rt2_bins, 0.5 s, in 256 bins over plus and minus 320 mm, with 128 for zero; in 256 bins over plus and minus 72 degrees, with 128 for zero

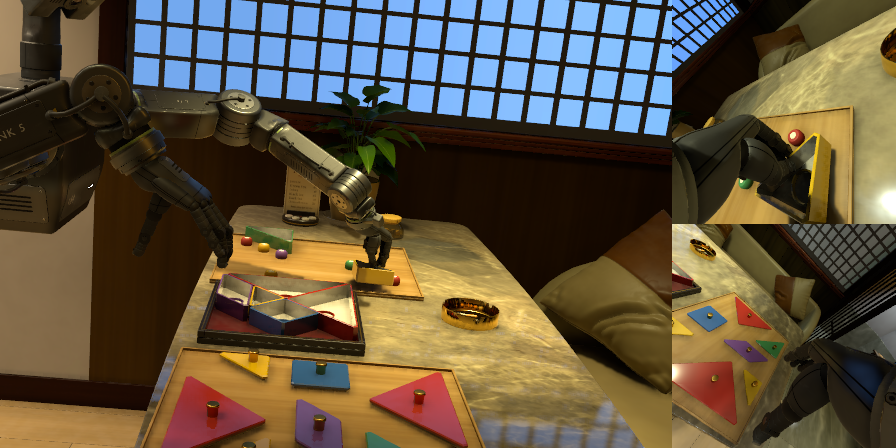R 365 -441 263, 0 0 -100, 100 0 0, 81, tips 13 -10 103, 18 89 104, 3 90 105, -11 90 102, -24 88 86. L 672 310 47, 0 0 -100, -70 -72 0, 0, tips 12 -34 103, 19 -43 105, 5 -43 105, -8 -34 51, -17 -33 47. Base. Camera 504 -1380 539, 4 97 -23, 99 -2 10

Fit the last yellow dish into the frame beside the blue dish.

0 128 128 128 128 128 128 0 128 128 128 128 128 128 128 128 128 128 128 128 128 128 128 123 112 145 128 128 95 255 128 128 128 128 128 128 128 128 128 128 128 127 128 128 127 128 128 128
